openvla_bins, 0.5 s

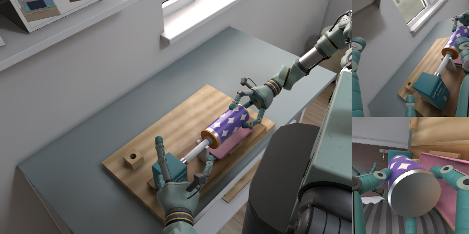R 209 -4 1184, -79 58 -19, 42 74 52, 68, tips 0 -39 145, 38 20 146, -37 24 146. L 2 109 845, -3 -67 74, 100 -2 2, 142, tips 0 82 147, 71 -41 147, -71 -41 147. Base. Camera 989, -5 -69 -72

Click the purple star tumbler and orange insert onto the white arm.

137 121 133 128 128 128 158 128 109 131 147 139 131 109 138 132 128 128 128 128 128 128 255 128 128 128 128 128 128 128 128 128 128 128 128
